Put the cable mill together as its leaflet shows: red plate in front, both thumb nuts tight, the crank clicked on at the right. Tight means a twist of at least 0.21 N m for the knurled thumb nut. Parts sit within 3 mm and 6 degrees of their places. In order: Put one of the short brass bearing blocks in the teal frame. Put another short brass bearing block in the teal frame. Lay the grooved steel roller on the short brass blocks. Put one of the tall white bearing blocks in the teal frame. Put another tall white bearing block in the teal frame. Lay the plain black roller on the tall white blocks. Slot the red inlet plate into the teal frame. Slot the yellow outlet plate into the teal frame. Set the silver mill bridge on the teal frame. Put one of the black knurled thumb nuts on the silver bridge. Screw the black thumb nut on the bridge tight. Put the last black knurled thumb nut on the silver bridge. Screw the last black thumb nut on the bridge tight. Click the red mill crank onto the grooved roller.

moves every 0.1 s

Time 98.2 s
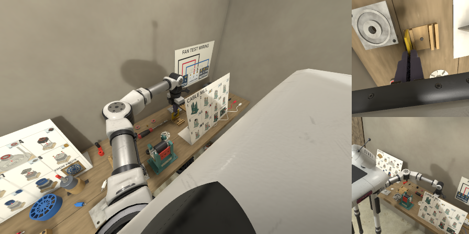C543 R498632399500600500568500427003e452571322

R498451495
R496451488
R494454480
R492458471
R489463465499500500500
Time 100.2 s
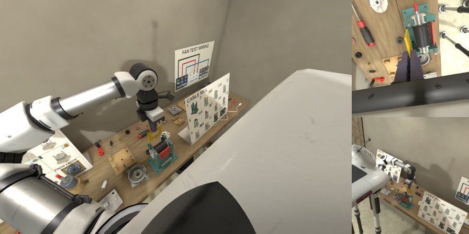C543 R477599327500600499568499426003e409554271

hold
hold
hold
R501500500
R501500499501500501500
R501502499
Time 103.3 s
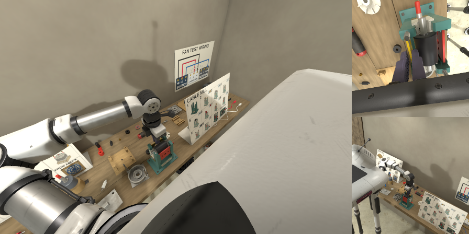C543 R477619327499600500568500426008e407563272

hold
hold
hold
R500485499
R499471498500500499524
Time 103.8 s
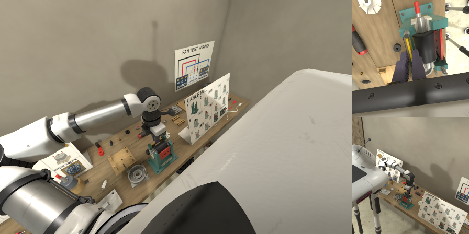C543 R477615327499600500568500426008e407562272

R489468491501500499500
R477476481502499498500
R469489472504498497500
R466501468504498496500
R466509466504498496500
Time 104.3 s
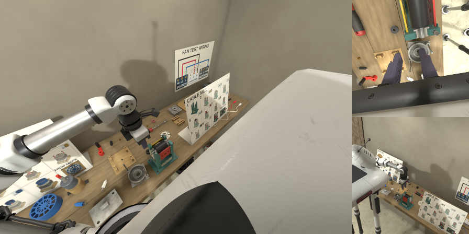C543 R464608314505600506569501428032e402563250

R466513465504498495500
R468515464504498495500e501540428
R470515464504498495500
R471516464505498495500
R472518463505498495500
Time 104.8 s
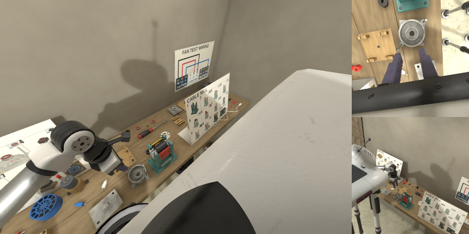C543 R448616295514598516572501431032e405584211

R473519462504498496500
R474520462504498496500
R476522462503498496500
R478522463503499496500e547525452
R482522467502499497500e543510459
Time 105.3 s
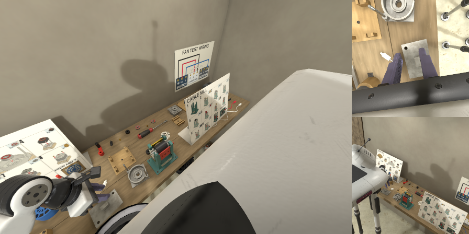C543 R436628275521595524574500433032e428604180

R485522474502499498500e536508470
R491521484501499499500
R496519492
R499512498
hold
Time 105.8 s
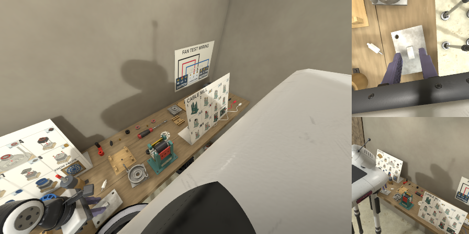C543 R433636269523594526575500434032e440608171

R500500500
hold
R500501500500500499500
R500508501
R500516502
R500518501
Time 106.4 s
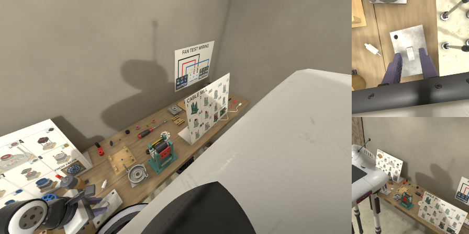C543 R433640269523594525575499434032e441610171

R500515501
R500512500
R500509500
R500505500
hold
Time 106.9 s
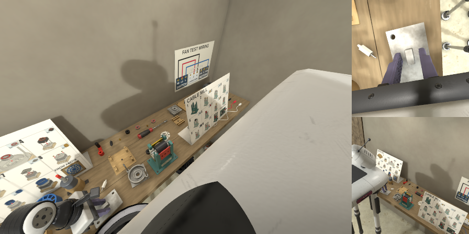C543 R433645269523594526575499434032e443613171

hold
R500500500500500500476
hold
hold
hold
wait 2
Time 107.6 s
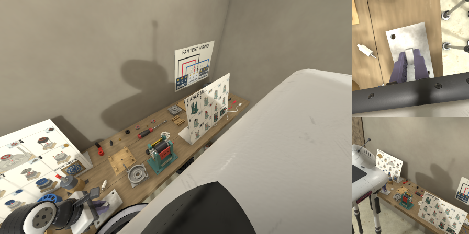C543 R433645269523594526575499434013e443613171

hold
R500500500500500500494
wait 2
R500484500
R500468501e487487504
R504457506
R508453514500501500500
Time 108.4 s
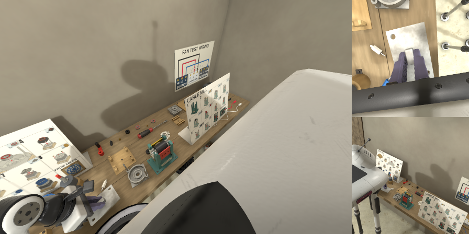C543 R433631271523594525575499434013e438607172

R514455522500502500500
R519461529500503500500
R523467534500503500500
R525470536501503499500
R528473537501503499500
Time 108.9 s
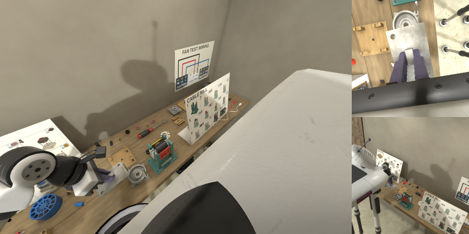C543 R444612287524594523571499430013e417591189

R530475537501503500500
R533478537500503500500
R534481536
R536483535501502499500
R538485534
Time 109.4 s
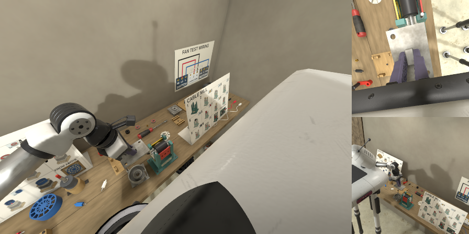C543 R462602307525594522568499427013e403574217

R540489533
R541494532
R538500527
R532506521
R520513514
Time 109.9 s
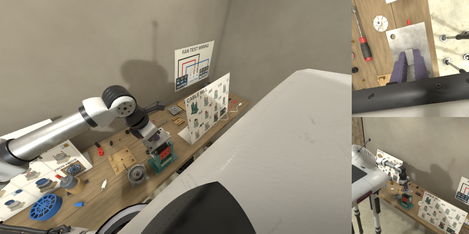C543 R481602321525594522568499427013e402561245

R510517507
R503512502
hold
R499500500
hold
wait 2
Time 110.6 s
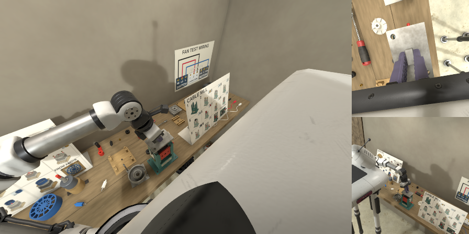C543 R483606322525594523568499427013e402561249

hold
R500500500500501500500
R501502500
R501504499
R500505499
R499505500
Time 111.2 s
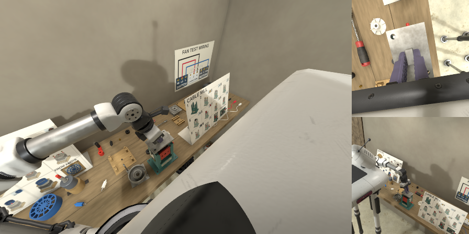C543 R483607322525594522567499426013e402562249

R500505500
R500505500
R500505500
R500505500
R500506500
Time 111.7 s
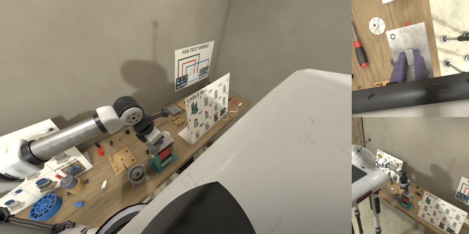C543 R483610322525594522567499426013e402563249

R500506500
R500504500
hold
hold
R500501500500500500510
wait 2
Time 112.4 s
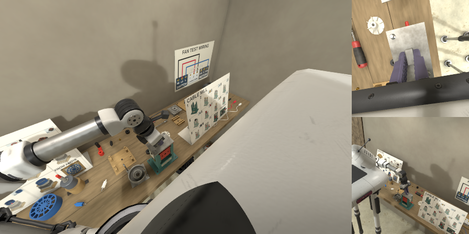C543 R483612322526594522567499426013e402564249

hold
hold
hold
R500493500500498500521
R499480500498495500500
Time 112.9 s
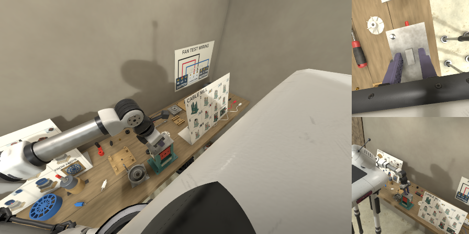C543 R483611322525594523568499427037e402564249

R495473502495488499500
R488477507492478498500
R482488510490470497500
R479501511490468497500
R480511510490467497500
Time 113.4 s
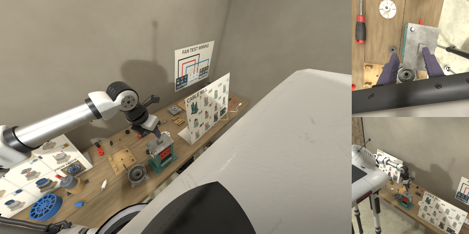C543 R476603326521596518592488462044e404553248

R482517509490467498500
R485519508491467499500e501499508
R487519506491467499500e499505510
R489520505492466499500e501500509
R490520504493466500500e500505510
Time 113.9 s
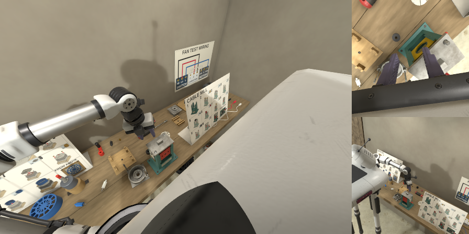C543 R468613329514598512595483525044e406551251

R491520504493466501500e500506511
R492522504493466501500
R493522503494466501500
R494522502495466501500e499508511
R494524502495466502500e497515513
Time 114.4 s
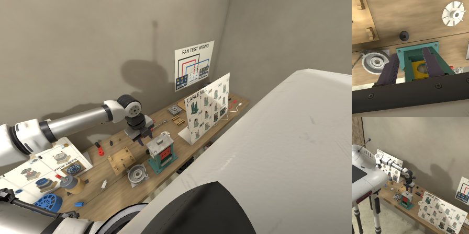C543 R464625331507600506562491578044e406552257

R494527502495466502500
R496527501496467502500
R497527500496469503500
R498527500497474503500
R499525500499483502500
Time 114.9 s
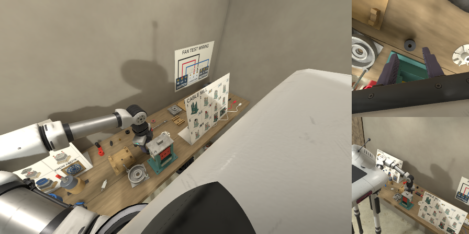C543 R462639332500600500509500600044e407555265

R499518500500492501500
R500509499
hold
R501500500500500500500
hold
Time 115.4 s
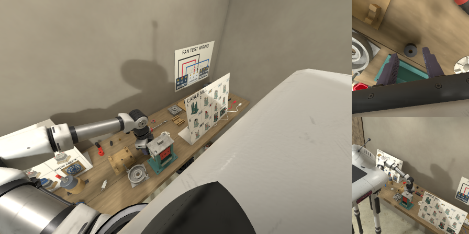C543 R462644331500600500502500600044e407557267

hold
R501506500500499501500
R502513500500498500500
R502515500
R501514500501498502500
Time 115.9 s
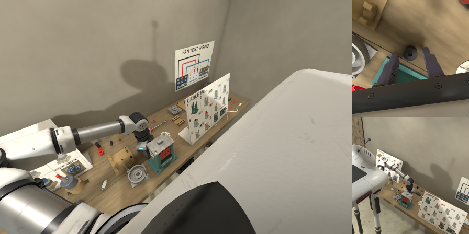C543 R462649332501600500501500600044e406560267

R501511500
R501509500500499502474
R500505500
hold
hold
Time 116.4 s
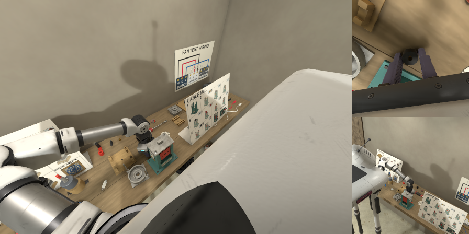C543 R462652331500600499500501600027e407561269

hold
hold
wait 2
R500483500
R500465500
R501451499500500500500
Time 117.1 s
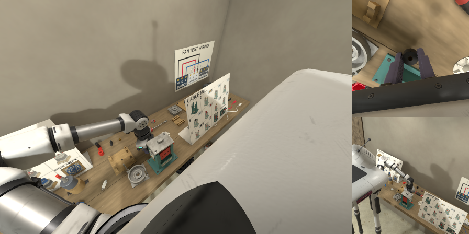C543 R462642331500600500500500600026e407557267

R502446499e501484487
R503443497e499493488
R504444494e500491489
R509448488e499496491
R516453481e499495491
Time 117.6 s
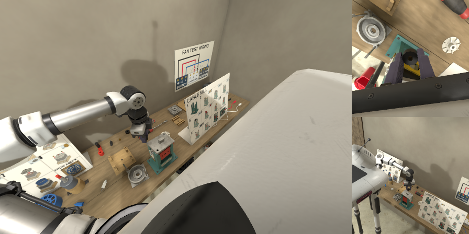C543 R465614328500600500500500600026e407551260

R523461472e501489490
R527470466500500500500
R531484459
R527493465
R516509480
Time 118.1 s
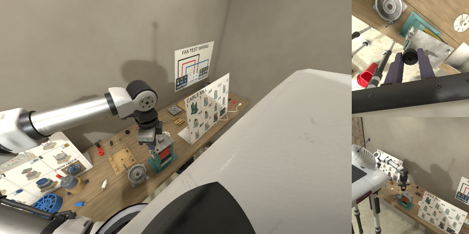C543 R479603312499600501500499600026e408544256

R507519493
R502515498
hold
hold
hold
hold
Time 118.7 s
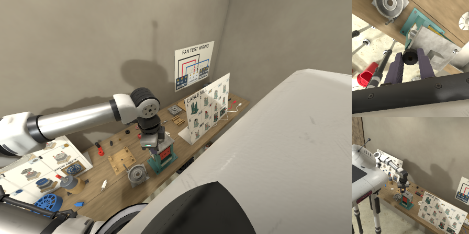C543 R480608311499600501500499600026e408545256

R499503499499500499500
R498504498498501499500
R498506498
R499508498499500500500
R499510499
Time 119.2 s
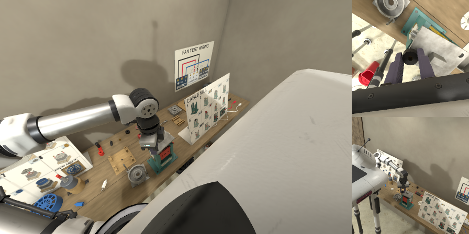C543 R479608310500600499501501600026e408546256

R500500500
hold
hold
hold
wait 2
R499501499
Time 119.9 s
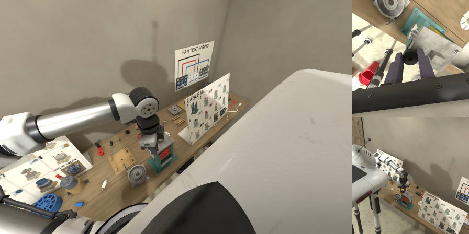C543 R479608310500600499501501600026e408545256

R499499499
R499499499500500499500
R499501500
R500504500
R500506500
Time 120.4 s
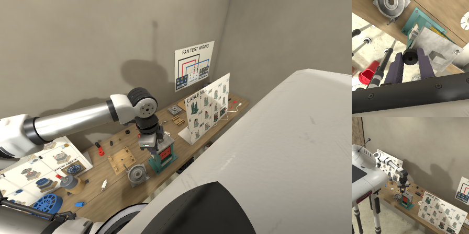C543 R479608310501600499500501600026e408546255

R500500500
hold
hold
hold
hold
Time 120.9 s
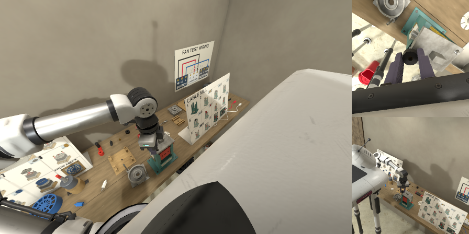C543 R479608310501600499501501600026e408546255

hold
hold
R501499501
hold
R501498501499500501500
R501498501
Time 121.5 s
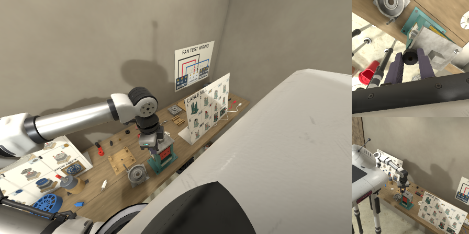C543 R479607310501600499501501600026e408545256

R501500501
R500504501
R500506500
R500506500
R500500500
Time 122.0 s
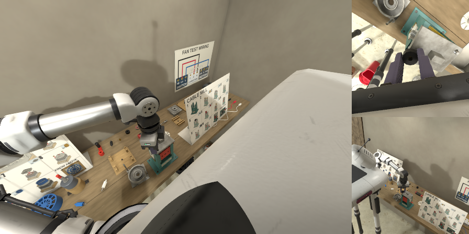C543 R479608311500600498500502600026e409545257

hold
hold
hold
hold
hold
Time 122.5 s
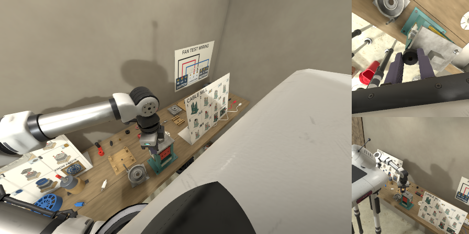C543 R479608311500600498501502600026e409545256

R500499499
R499498499501500500500
R499498499
R499501499
R500504499
